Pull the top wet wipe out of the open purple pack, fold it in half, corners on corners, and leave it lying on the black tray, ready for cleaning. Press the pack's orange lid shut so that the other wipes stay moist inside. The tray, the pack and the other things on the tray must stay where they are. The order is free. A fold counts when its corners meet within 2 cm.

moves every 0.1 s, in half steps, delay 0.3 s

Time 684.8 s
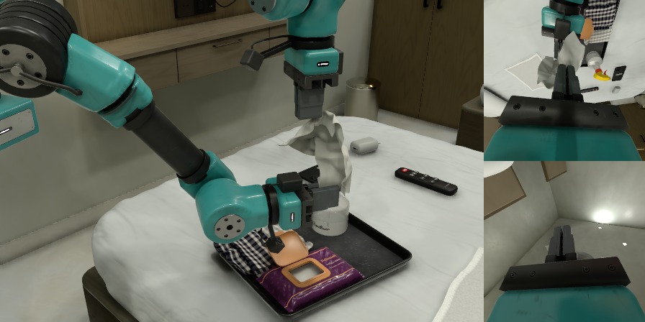C526 R537612441597499525475500597002 L522575440500600500475500597002

hold
hold
hold
R500502500
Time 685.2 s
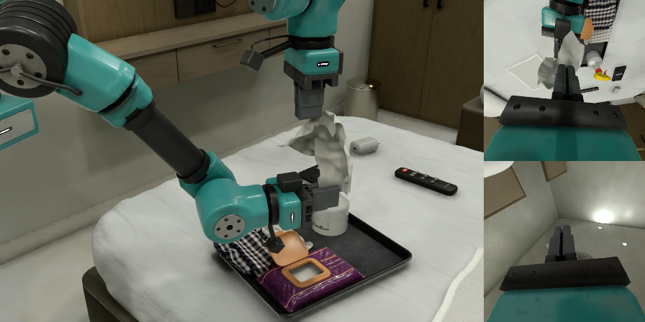C526 R537612441597499525475500597002 L522575440500600500475500597002

R502506501
R502510501
R502512500
R502512500
R502512501
R502510501
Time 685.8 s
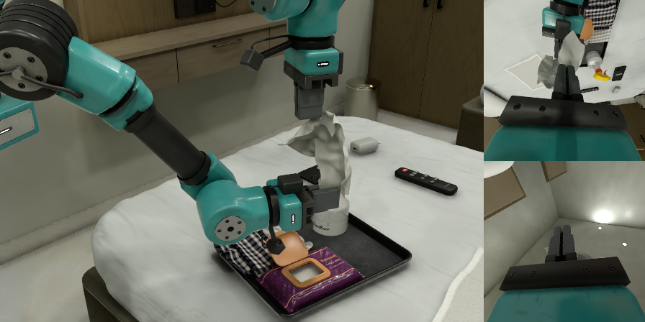C526 R537613441597499525475500597002 L522575440500600500475500597002

R502510501
R502510500
R502510500
R502510501
